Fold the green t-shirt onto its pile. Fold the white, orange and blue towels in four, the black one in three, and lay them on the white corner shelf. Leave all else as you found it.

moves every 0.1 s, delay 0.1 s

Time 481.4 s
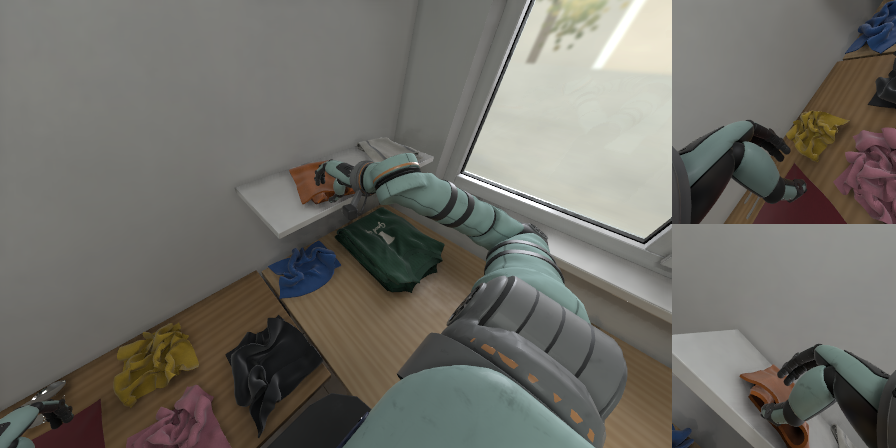C540 R495569361467586540445448566036t512515605i518564605m503563605e589576325 L392619262500600500547500411036t513485604i517436605m503437605e376559173 E460540

R510494491494500494500
R511491493494500495500
R513489494494501496500
R519487495492502494500
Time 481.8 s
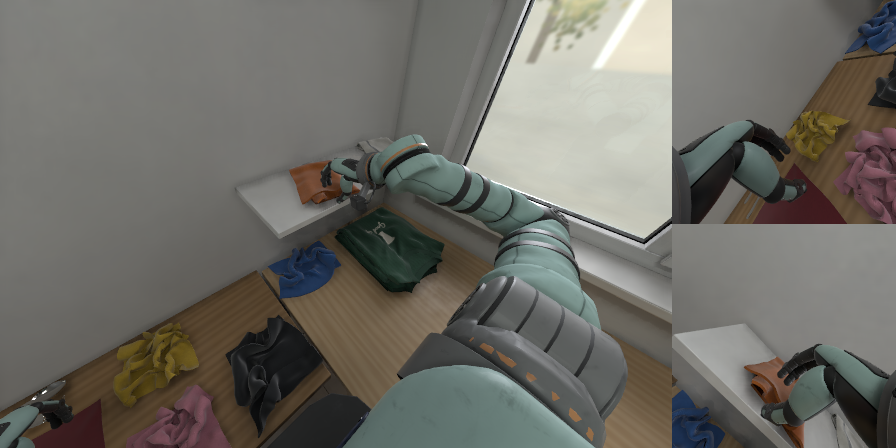C540 R499567358474591532442459570036t512515605i518564605m503564605e592567325 L392619262500600500547500411036t513485604i517436605m503437605e376559173 E460540

R524484496491502492500
R526483499491503493500
R527485502491504493500
R528487505492504494500
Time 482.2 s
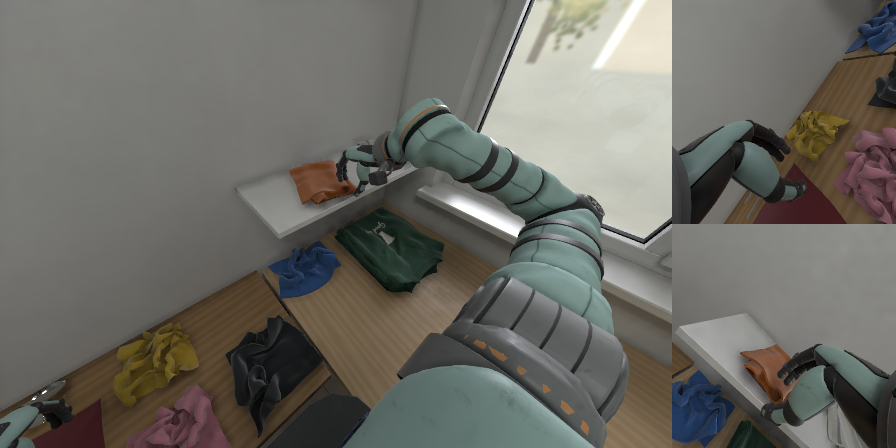C540 R509561356484597520441474577036t512515605i518564605m503564605e596557323 L392619262500600500547500411036t513485604i517436605m503437605e376559174 E460540

R527489508493504495500
R522492508495503495500
R516494507496502496500
R509496504498502498500
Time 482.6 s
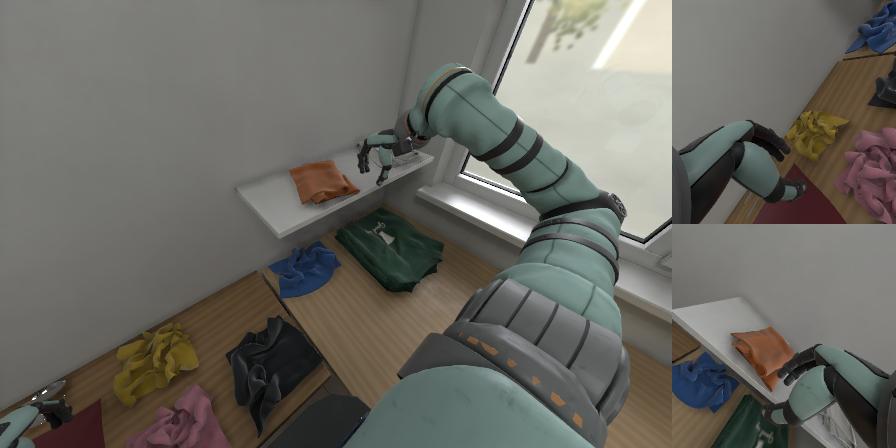C540 R520557359492599510444487582036t512515605i518564605m503564605e599554320 L392619262500600500547500411036t513485604i517436605m503437605e376559173 E460540

hold
hold
hold
R495499503t500495500i500505500m500506500
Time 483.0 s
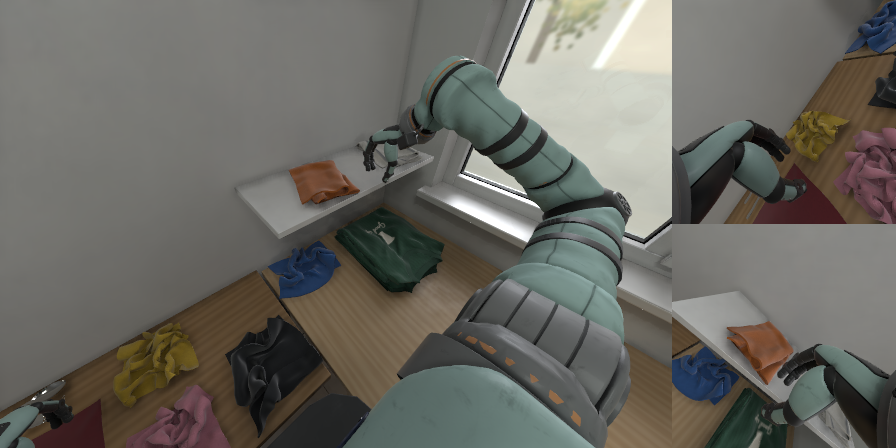C540 R523556360494599509445490583036t512515605i518564605m503564605e599553320 L392619262500600500547500412036t513485604i517436605m503437605e376559173 E460540

R488499508499501499500t500489500i500511500m500511500e493485507
R481498513498501499500t500486500i500514500m500514500
R475498518498502499500
R474499519498502499500
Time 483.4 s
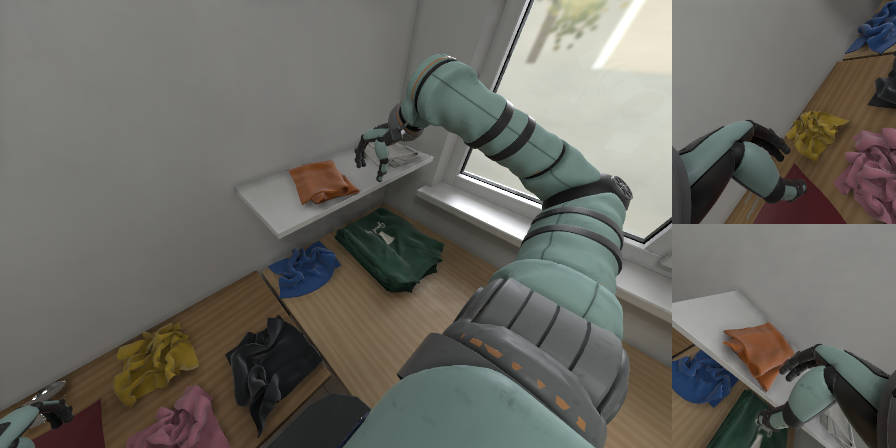C540 R517557364496600507446492583056t512505605i518574605m503574606e596546322 L392619262500600500547500412036t513485604i517436605m503437605e376559174 E460540

R477498520498502499500e478416482
R479497521499503499500e465413477
R478498521499502500500e457443490
R477505521499501500500e460472504
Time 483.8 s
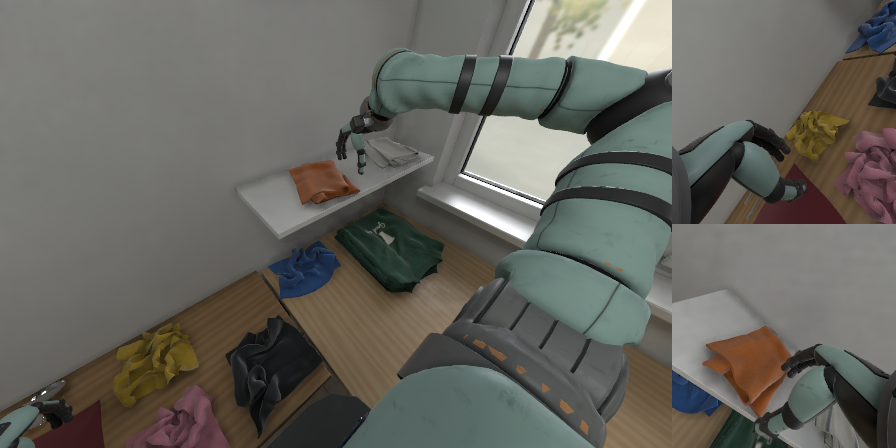C540 R507557373499600503449497586066t512500605i518579605m503579605e585512316 L392619262500600500547500412036t513485604i517436605m503437605e376559173 E460540

R479512522499501500500
R484519518
R489525512500501501500e482503511
R495522506e492508511
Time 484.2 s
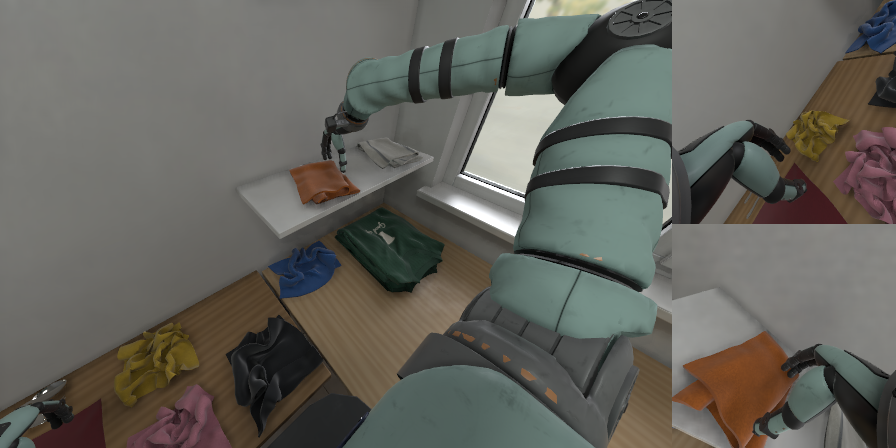C540 R499562383501600500450500587066t512500605i518579605m503579605e569504319 L392619262500600500547500412036t513485604i517436605m503437605e376559174 E460540

R500516501500500501500e498507507
R501510498e499504504
R501506498e498502502
R500504499
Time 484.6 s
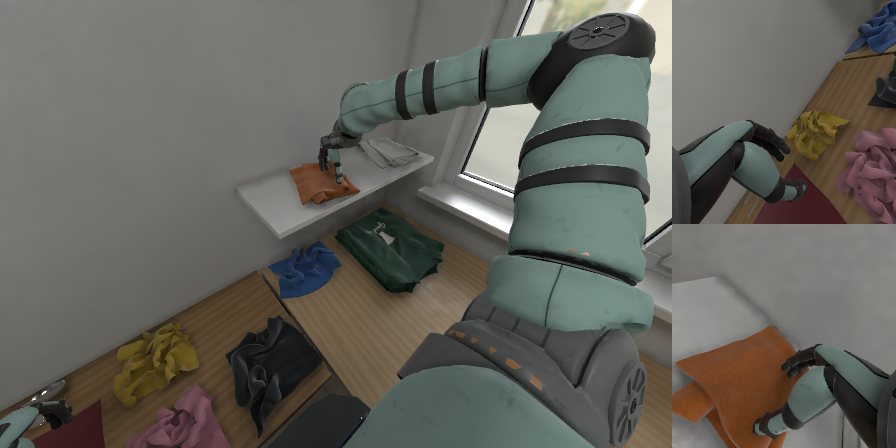C540 R497571384500600500451500587066t512500605i518579605m503579605e567506322 L392619262500600500547500412036t513485604i517436605m503437605e376559173 E460540

R500506500
R501507500 L500499500
R501506499
R501504498
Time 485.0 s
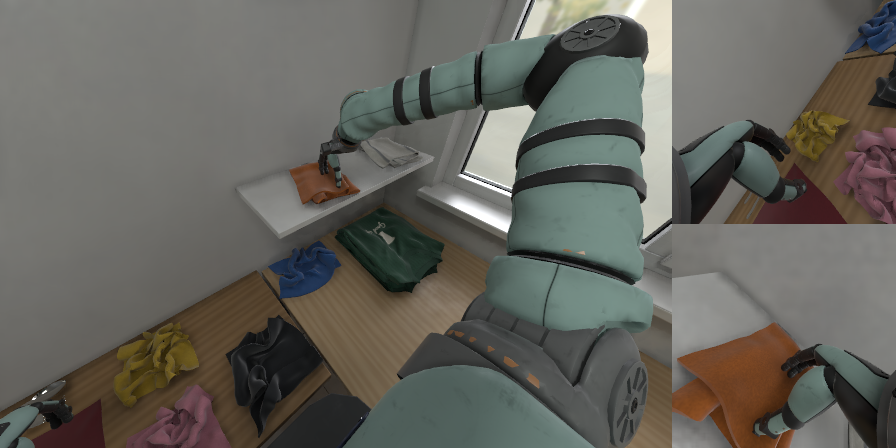C540 R497574384500600500451500587066t512500605i518579605m503579605e566506323 L392619262500600500547500411036t513485604i517436605m503437605e376559173 E460540

R501503498e501504503
Re502505503
R501500499m501500500
Rt501500500
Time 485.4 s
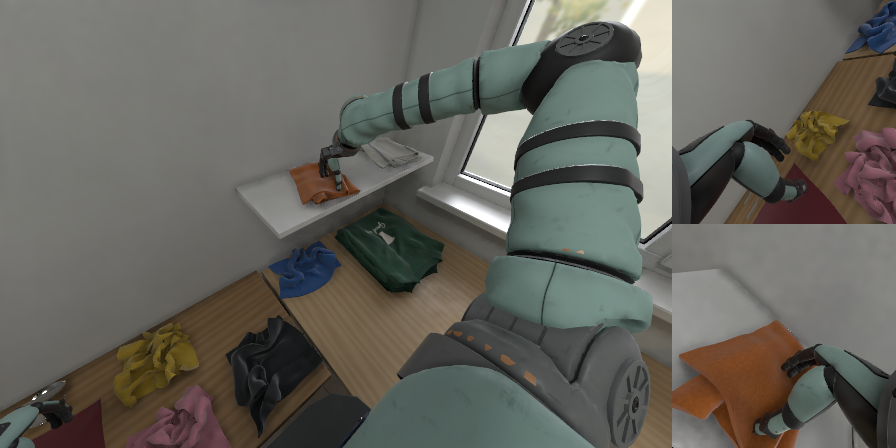C540 R497575384500600500451500587066t512500605i518579605m503579605e566508324 L392619262500600500547500411036t513485604i517436605m503437605e376559173 E460540

hold
R501500499
R501501500
R502501501500499500500
R503501503500497500500i500499501
